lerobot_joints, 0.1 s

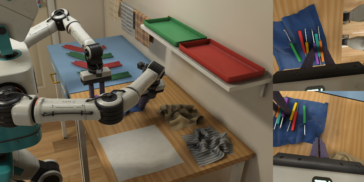R joints 90 26 -89 65 -68 74 -55, 582 -61 800, 0 47 -88, 100 3 1, 4. L joints 109 20 -106 104 -74 77 -8, 406 45 793, 0 0 -100, -100 -5 0, 33. Torso joints 197. Base. Camera 96 -1138 1554, 34 80 -50, 92 -39 0
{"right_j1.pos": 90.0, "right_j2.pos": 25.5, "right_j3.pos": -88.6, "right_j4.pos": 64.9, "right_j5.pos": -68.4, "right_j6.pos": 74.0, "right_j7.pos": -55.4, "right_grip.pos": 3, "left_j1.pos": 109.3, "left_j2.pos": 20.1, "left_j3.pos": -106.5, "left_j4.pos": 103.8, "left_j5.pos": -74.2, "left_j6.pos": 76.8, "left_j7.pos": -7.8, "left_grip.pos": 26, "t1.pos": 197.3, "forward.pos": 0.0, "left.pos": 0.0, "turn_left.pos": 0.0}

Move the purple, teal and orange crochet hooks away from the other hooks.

{"right_j1.pos": 89.8, "right_j2.pos": 26.0, "right_j3.pos": -88.4, "right_j4.pos": 65.5, "right_j5.pos": -68.4, "right_j6.pos": 73.6, "right_j7.pos": -55.5, "right_grip.pos": 12, "left_j1.pos": 109.8, "left_j2.pos": 20.3, "left_j3.pos": -106.1, "left_j4.pos": 103.9, "left_j5.pos": -73.6, "left_j6.pos": 77.5, "left_j7.pos": -7.9, "left_grip.pos": 21, "t1.pos": 197.1, "forward.pos": -0.1, "left.pos": 0.0, "turn_left.pos": 0.0}
